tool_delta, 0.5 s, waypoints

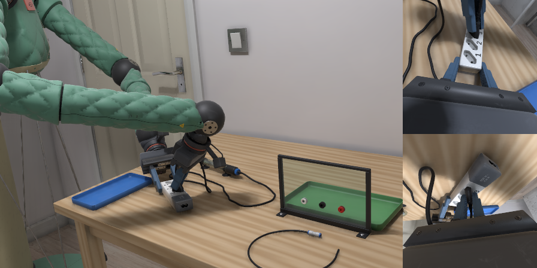R -108 439 1110, -46 86 23, -43 1 -90, 13. L -141 475 1187, 27 55 -79, -94 0 -33, 45. Camera 494, -3 27 96, 99 10 0

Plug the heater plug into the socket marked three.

R500500500498500500551 L499500501501500500490
